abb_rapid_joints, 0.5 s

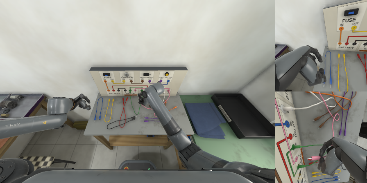R joints 16 6 -25 101 26 -87 168, 574 -9 123, 55 72 -43, -37 -25 -89, 0, tips 16 37 107, 24 53 109, 6 44 69, -13 41 61. L joints 45 106 -89 133 17 -35 130, 468 329 166, 12 -36 -93, -81 -57 12, 10, tips 17 -28 107, 26 -65 109, 6 -44 75, -13 -40 67. Torso joints 746. Base. Head 0 49. Camera 128 0 699, 66 0 -75, 0 -100 0
T_ROB_R: MoveAbsJ [15.6,5.5,-25.0,100.8,26.4,-86.7,167.6], vmax, fine, tool0;
T_ROB_R: g_MoveTo 0.0;
T_ROB_R: Set_thumb [16.4,37.5,107.2];
T_ROB_R: Set_index [24.4,52.6,108.6];
T_ROB_R: Set_middle [5.6,43.7,68.7];
T_ROB_R: Set_ring [-13.3,41.2,61.3];
T_ROB_L: MoveAbsJ [45.4,105.6,-89.4,133.2,16.5,-35.1,130.3], vmax, fine, tool0;
T_ROB_L: g_MoveTo 10.1;
T_ROB_L: Set_thumb [17.2,-27.7,107.3];
T_ROB_L: Set_index [25.6,-64.8,108.7];
T_ROB_L: Set_middle [5.6,-43.7,74.7];
T_ROB_L: Set_ring [-13.1,-40.2,66.7];
Set_torso [746.4];
Set_base [0.0,0.0,0.0];
Set_head [0.1,48.7];

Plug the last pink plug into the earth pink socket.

T_ROB_R: MoveAbsJ [24.0,-0.2,-27.3,80.8,25.2,-75.2,167.1], vmax, fine, tool0;
T_ROB_R: Set_thumb [18.3,41.3,105.2];
T_ROB_R: Set_index [24.5,48.7,106.6];
T_ROB_R: Set_middle [5.6,43.7,68.8];
T_ROB_R: Set_ring [-13.4,41.1,61.5];
T_ROB_L: MoveAbsJ [45.4,105.6,-89.4,133.2,16.5,-35.0,130.4], vmax, fine, tool0;
T_ROB_L: g_MoveTo 9.9;
T_ROB_L: Set_thumb [17.1,-28.0,108.0];
T_ROB_L: Set_index [25.4,-64.5,108.5];
T_ROB_L: Set_middle [5.6,-43.8,74.2];
T_ROB_L: Set_ring [-13.3,-40.2,66.5];
Set_head [0.2,48.7];
